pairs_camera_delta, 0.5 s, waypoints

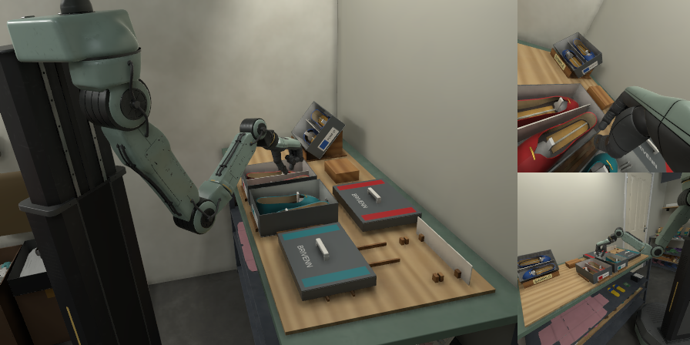R 111 -17 1510, 21 82 53, 75 -49 45, 3, tips 20 39 148, 22 69 149, 8 52 88, -13 49 79. Base. Camera 767, -7 -91 -41

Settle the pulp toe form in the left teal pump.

position x=+18 y=+36 z=-32 rotation rx=+2.2 ry=+22.7 rz=+8.5 grip=+1 thumb thumb_x=+0 thumb_y=+0 thumb_z=+1 index index_x=+0 index_y=+4 index_z=+0 middle middle_x=+0 middle_y=+1 middle_z=+1 ring ring_x=+0 ring_y=-1 ring_z=+2 | base forward=+0 left=+0 turn_left=+0.0
